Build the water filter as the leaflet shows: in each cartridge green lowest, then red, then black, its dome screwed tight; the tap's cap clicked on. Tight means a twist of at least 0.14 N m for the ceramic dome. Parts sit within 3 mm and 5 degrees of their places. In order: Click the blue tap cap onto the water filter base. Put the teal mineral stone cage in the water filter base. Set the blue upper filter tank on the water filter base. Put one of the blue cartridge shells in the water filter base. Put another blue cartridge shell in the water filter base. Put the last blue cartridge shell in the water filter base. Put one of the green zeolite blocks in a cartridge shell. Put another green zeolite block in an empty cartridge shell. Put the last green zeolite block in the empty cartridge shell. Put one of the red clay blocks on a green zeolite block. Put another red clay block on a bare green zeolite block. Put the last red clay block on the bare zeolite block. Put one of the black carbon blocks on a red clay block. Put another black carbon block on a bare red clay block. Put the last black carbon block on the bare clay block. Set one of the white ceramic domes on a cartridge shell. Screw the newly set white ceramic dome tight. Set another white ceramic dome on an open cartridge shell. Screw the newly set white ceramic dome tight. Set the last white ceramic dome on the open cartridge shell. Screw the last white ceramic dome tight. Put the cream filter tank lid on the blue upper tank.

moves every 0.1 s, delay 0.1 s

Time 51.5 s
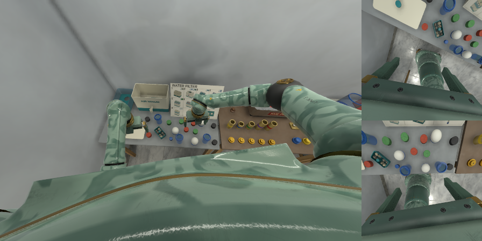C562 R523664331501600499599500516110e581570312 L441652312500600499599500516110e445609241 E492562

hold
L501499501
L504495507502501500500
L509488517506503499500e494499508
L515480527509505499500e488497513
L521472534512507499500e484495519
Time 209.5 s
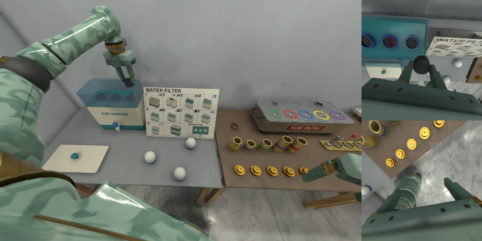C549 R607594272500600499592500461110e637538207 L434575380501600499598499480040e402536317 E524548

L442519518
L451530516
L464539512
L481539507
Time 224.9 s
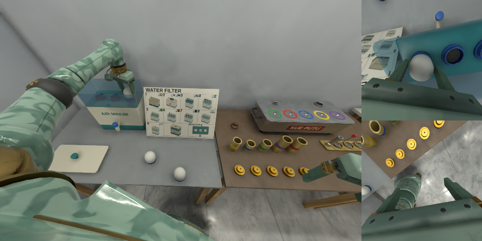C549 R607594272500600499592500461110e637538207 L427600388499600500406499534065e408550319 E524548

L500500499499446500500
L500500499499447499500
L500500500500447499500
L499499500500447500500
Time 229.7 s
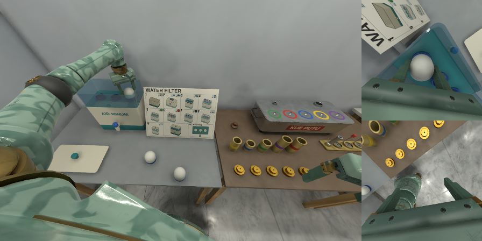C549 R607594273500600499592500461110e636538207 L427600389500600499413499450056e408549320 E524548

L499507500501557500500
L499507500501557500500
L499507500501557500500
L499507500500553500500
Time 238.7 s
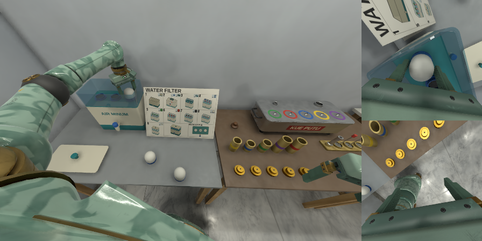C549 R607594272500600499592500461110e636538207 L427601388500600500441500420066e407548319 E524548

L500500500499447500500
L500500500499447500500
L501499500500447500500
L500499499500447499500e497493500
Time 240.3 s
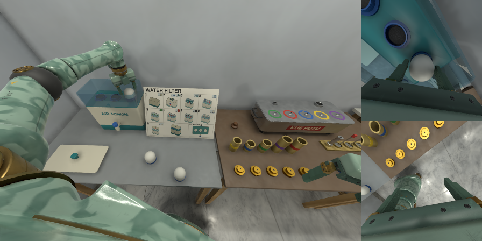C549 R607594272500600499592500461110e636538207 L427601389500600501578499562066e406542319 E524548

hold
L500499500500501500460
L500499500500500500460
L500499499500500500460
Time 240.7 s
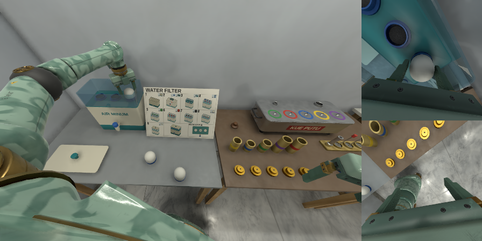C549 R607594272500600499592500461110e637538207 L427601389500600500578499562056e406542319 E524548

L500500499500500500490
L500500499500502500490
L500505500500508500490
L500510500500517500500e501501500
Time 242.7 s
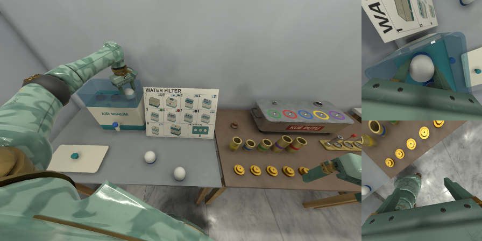C548 R607594273500600499592500461110e636538207 L427602389500600499433500426056e407548320 E524548

L497510500501557501500
L497510500501557501500
L497510500500557501500e499504498
L497510500500557501500
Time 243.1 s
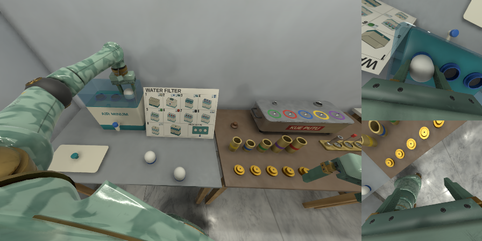C548 R607594273500600499592500461110e636538207 L427602389500600500400500497056e407550320 E524548

L497510500500557501500
L497510500501553501500
L497510500501534501500
L497510500500514501500
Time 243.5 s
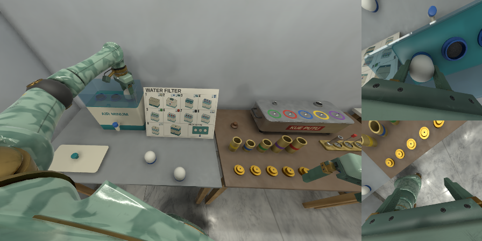C549 R607594273500600499592500461110e636538207 L427602389500600500425500566056e407551319 E524548

hold
hold
L497505500
L497501500500500500500
L497500501
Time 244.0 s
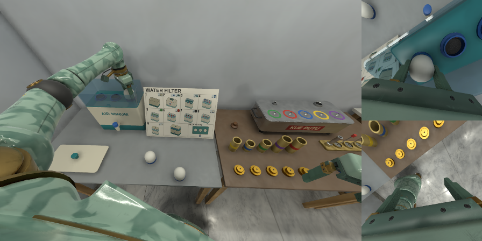C549 R607594272500600499592500461110e636538207 L427602389500600500429500570055e407551319 E524548

hold
L498500500
hold
hold
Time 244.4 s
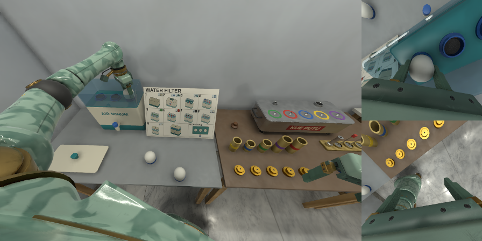C549 R607594272500600499592500461110e636538207 L426602389500600500429500570055e407551319 E524548

L498500500500500501513
hold
L500499500
hold
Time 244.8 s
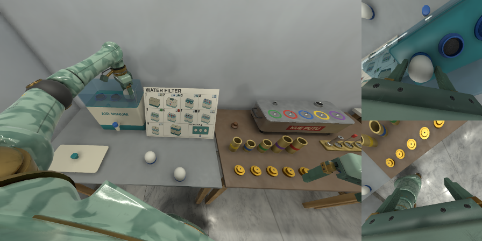C549 R607594272500600499592500461110e637538206 L426602389500600500429500570068e407551319 E524548

L500491500
L500478500
L500461499
L500448499
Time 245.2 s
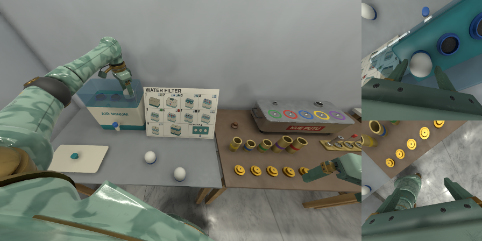C549 R607594272500600499592500461110e637538206 L426596389500600500429500570068e407549319 E524548

L500439499
L500436499
L504436494500499500500
L511440485500497500500e499466498
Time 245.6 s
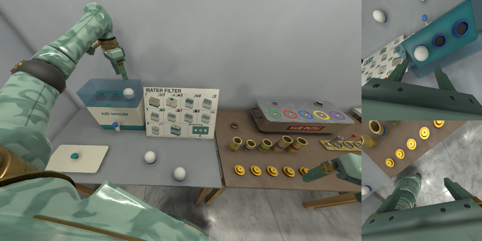C549 R607594272500600499592500461110e636538207 L426571389500600501428499570068e409539321 E524548

L520458474500489500500e488469492
L529490462499477500500e477485485
L534519455499468499500e473502483
L534535455498463499500e476508484
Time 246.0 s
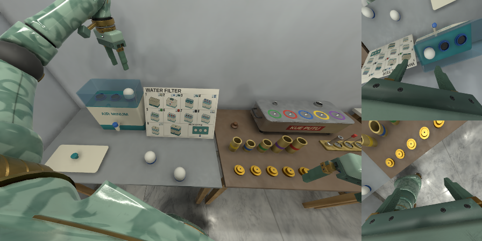C549 R607594272500600499592500461110e636538207 L436558377499600501415498552068e404528318 E524548

L531539459498462499500e484509489
L530540461498462499500e488512492
L529538463499462499500
L528537464499461499500
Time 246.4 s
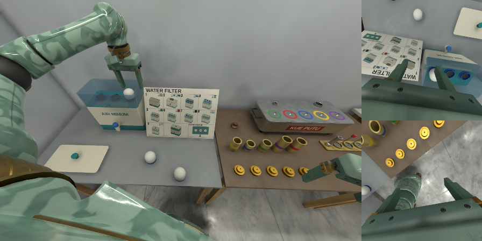C549 R607594272500600499592500461110e636538207 L449574361499600501400499501068e397531313 E524548

L527535465499461499500
L527535465499461499500
L527534466499462499500
L526533467499462499500
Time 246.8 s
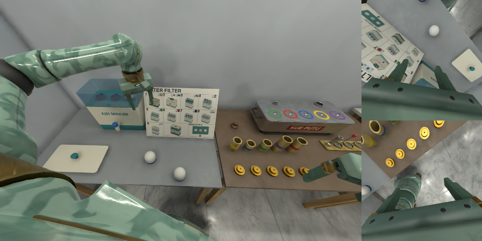C549 R607593272500600499592500461110e637538207 L460588347499600500415499448068e397535313 E524548

L525533467500462499500
L525533467500462499500
L526533467499462499500
L527533466499462499500
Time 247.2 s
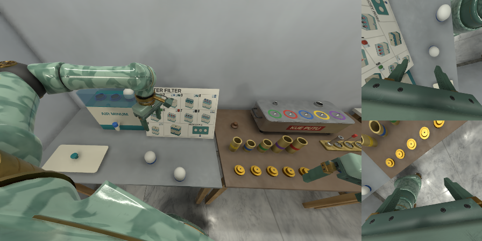C549 R607593272500600499592500461110e637538207 L471602333500600500454500411068e401538316 E524548

L527534466499461499500
L527535465500461499500
L528536464500462500500
L529538462499462500500
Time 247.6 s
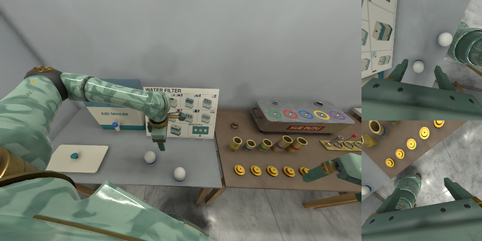C549 R607593272500600499592500461110e637538207 L483617319500600500508500400068e411544322 E524548

L529538462499464499500
L528537463500466499500
L524534469500472499500
L517528478500481499500
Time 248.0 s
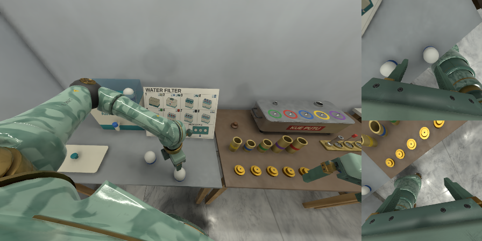C549 R607593272500600499592500461110e636538207 L495633304500600500554500416068e428554326 E524548

L510519488500490500500
L504508495500496500500
hold
hold
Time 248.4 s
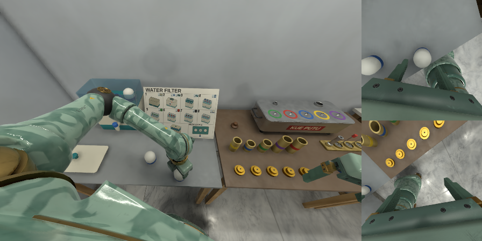C549 R607593272500600499592500461110e636538207 L499639300500600500565500424068e436562326 E524548

hold
L500509500
L501518499
L501524499
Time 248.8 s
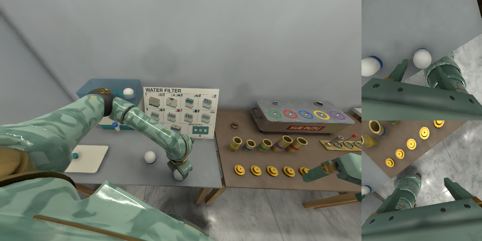C549 R607593272500600499592500461110e636538207 L499642300500600500565500424068e436562326 E524548

L501524500
L500522500
L499517500
L499510500
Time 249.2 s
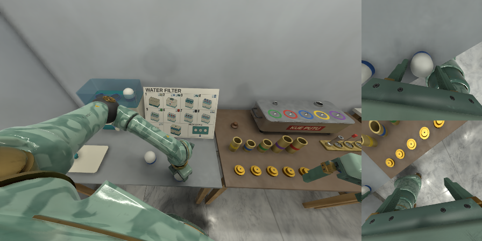C549 R607593272500600499592500461110e636538207 L499651299500600500565500424068e437568323 E524548

hold
hold
hold
L500499500500500500460
L500499500500500500460
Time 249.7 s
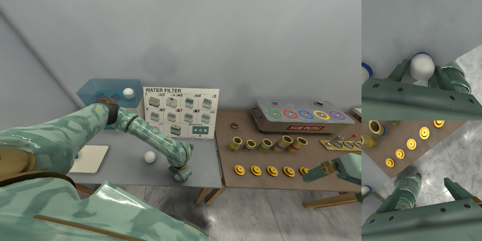C549 R607593272500600499592500461110e636538207 L499653300500600500565500424068e437570323 E524548

L500500500500500500460
L500500500500500500490
L498493502500498500490
L494482505500496500490
L487470512500492500500
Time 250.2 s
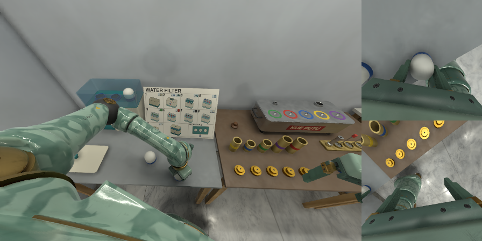C549 R607593272500600499592500461110e636538207 L499652300500600500566500425056e436569323 E524548

L478461520500485500500
L472457527500480500500
L468457530499477500500
L467457532500475500500
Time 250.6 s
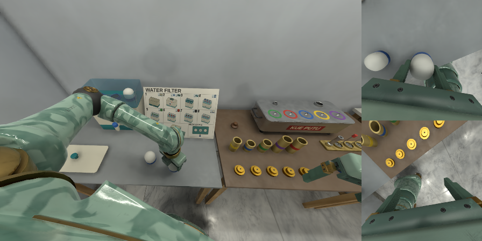C549 R607593272500600499592500461110e636538206 L491637307500600500579500439056e424559324 E524548

L466457532500473501500
L467456532500472501500
L467456533500471500500
L467456533500470500500
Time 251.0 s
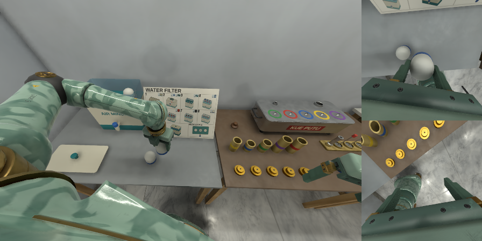C549 R607593272500600499592500461110e636538206 L477619320500600500596500472056e407545319 E524548

L466457532499469500500
L466457532499469501500
L466456533500468501500
L466456533500468501500
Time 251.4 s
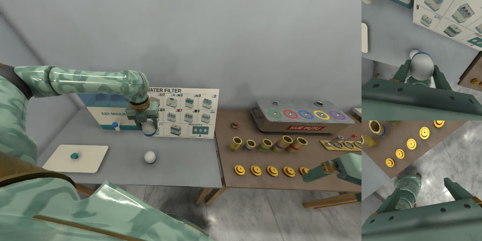C549 R607593272500600499592500461110e637538207 L463602333501600500599499515056e395536311 E524548

L466457533500468500500
L465459534500468500500
L464461536500468500500
L462466537500468501500
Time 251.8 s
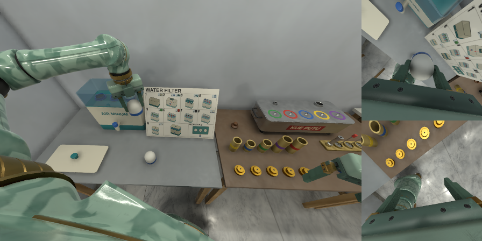C549 R607593272500600499592500461110e637538207 L449584347501600500582499558056e389532305 E524548

L460470539500468501500
L458477541500469501500e506489503
L456483543500470500500
L455491544501471500500
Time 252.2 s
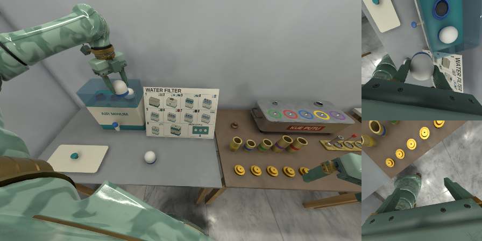C549 R607593272500600499592500461110e637538207 L435573360501600500553500585056e390528305 E524548

L455499544501472501500
L457511543501472501500
L460524540501473501500
L469537531501476501500
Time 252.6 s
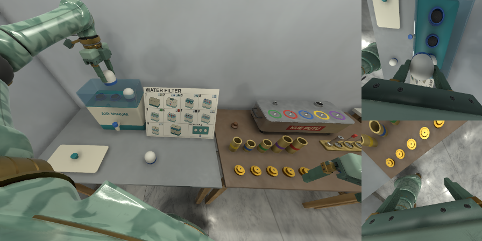C549 R607594272500600499592500461110e637538207 L414571380501600499509501600056e396526311 E524548

L480546519501478501500
L490546509501483501500
L496537503501489501500
L499525501500494501500
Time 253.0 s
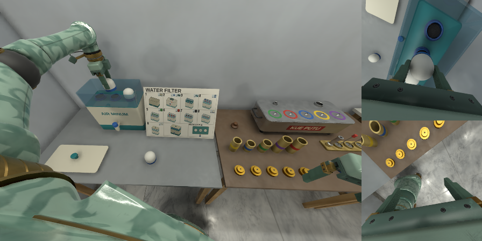C549 R607594272500600499592500461110e637538206 L405588389500600500479500598056e402532316 E524548

L500511500500497500500
hold
hold
hold
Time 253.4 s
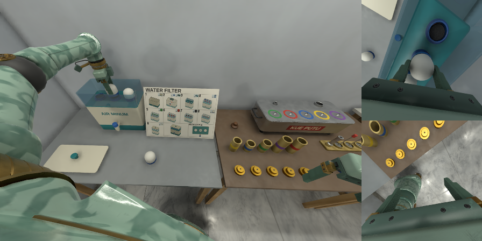C549 R607594272500600499592500461110e636538206 L404595389500600500473500596056e402534317 E524548

hold
L501504499
L503508498
L502510498
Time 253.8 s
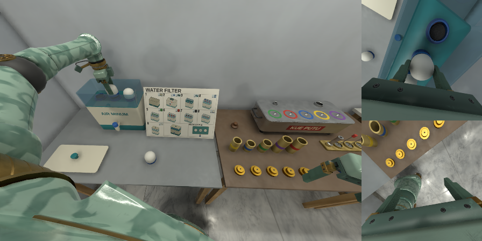C549 R607594272500600499592500461110e636538207 L405596389500600500473500596056e402535317 E524548

L500509499500501501500
L500508500501508500500
L500507499501518500500
L500507499500534501500
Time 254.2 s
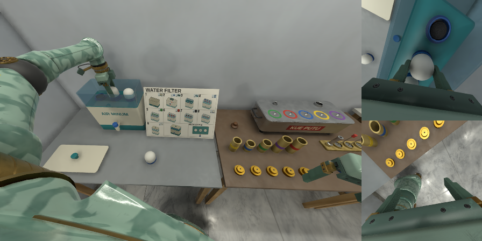C549 R607594272500600499592500461110e636538207 L405599389500600501480499598056e401536317 E524548

L499508500500548501500e500503500
L499508500500556500500e500503499
L499507500501558500500e498504499
L499508500501558500500
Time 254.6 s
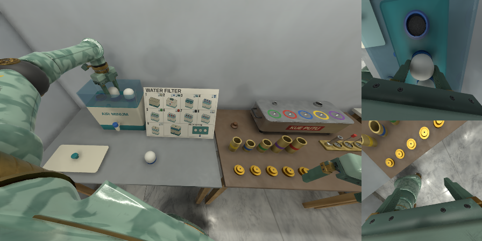C549 R607594273500600499592500461110e636538207 L405599389500600500546500589056e402537317 E524548

L499508501501558500500
L499507501501558500500
L499507501501558500500
L499507501501558500500
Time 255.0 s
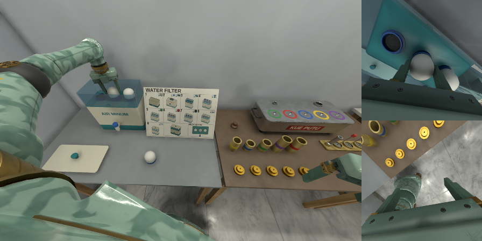C548 R607594272500600499592500461110e636538207 L405599389500600500596500526056e402538317 E524548

L500507500501558500500
L500507500501558500500e499503501
L500507500500559500500e502502502
L500507500500559501500
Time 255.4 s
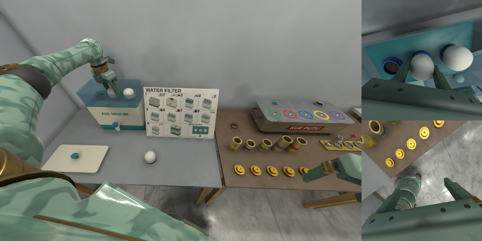C549 R607594272500600499592500461110e636538207 L405599389501600500585499447056e401540317 E524548

L500507500501558501500
L500507500501558501500
L500507500500558501500
L500507500500558501500
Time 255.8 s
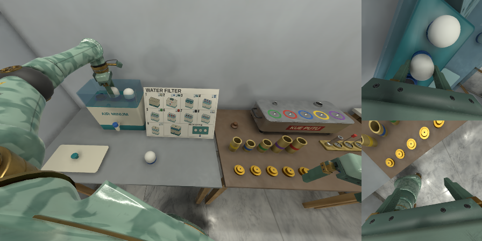C549 R607594272500600499592500461110e636538207 L405599389501600500518499402056e402541317 E524548

L500507500501558501500
L500507500501559500500e499503500
L500507500501558500500e498502499
L500507500501558500500
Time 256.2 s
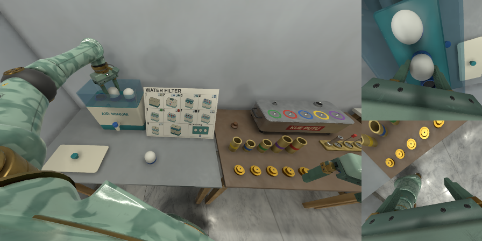C549 R607594272500600499592500461110e636538207 L405599389500600499440499420056e403542317 E524548

L500507500501559500500
L500507499501559500500
L499507499501558500500
L499507499501558500500
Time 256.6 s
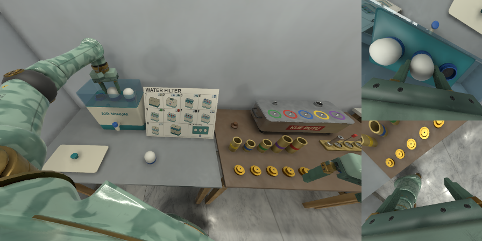C549 R607593272500600499592500461110e636538207 L405599389499600500401499490056e402543317 E524548

L499507499500555500500
L499507499500536501500
hold
hold
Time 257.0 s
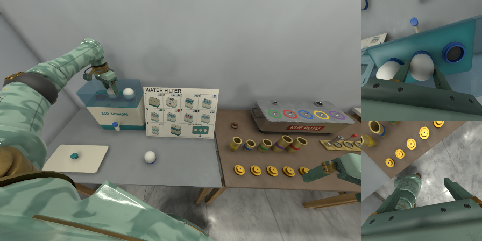C549 R607593272500600499592500461110e636538207 L405599389500600500413500549055e402545317 E524548

hold
L499504499500501500510
L499501499
L499498500500500501500
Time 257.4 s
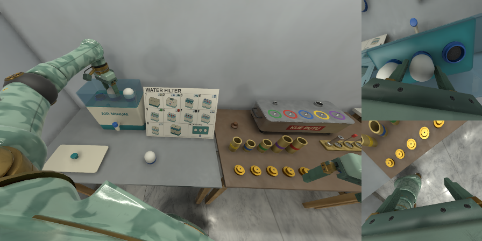C549 R607593272500600499592500461110e636538207 L405600388500600500414500550065e402545316 E524548

L499497500500496501500
L500498500500478500500e501495501
L500499500500459499500
L500500499500449500500
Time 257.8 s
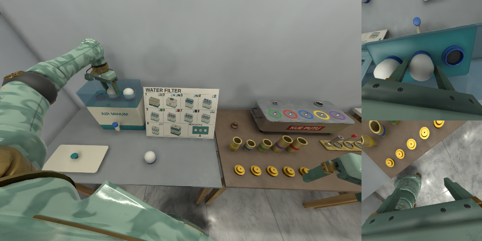C549 R607594272500600499592500461110e636538207 L405599389499600500405499531065e402544316 E524548

L500500499499447500500
L500499500499446499500
L500500500500446499500
L500500499500446500500
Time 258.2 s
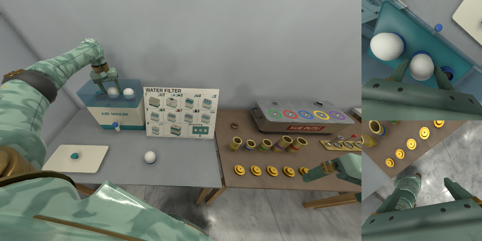C549 R607594272500600499592500461110e636538207 L405599389500600499410500457065e402543317 E524548

L500500499499446500500e500494500
L500499500499447500500
L500499500500447500500
L500500499500446499500
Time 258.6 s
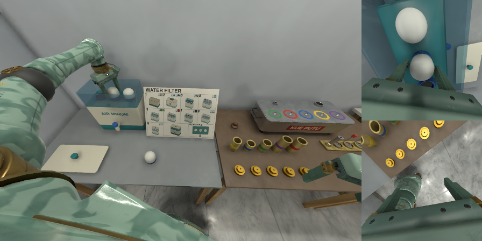C549 R607594272500600499592500461110e636538207 L405599389500600499466499406065e402541317 E524548

L500500499500446499500
L500500500499447500500
L500499500499447500500
L501499500499446499500
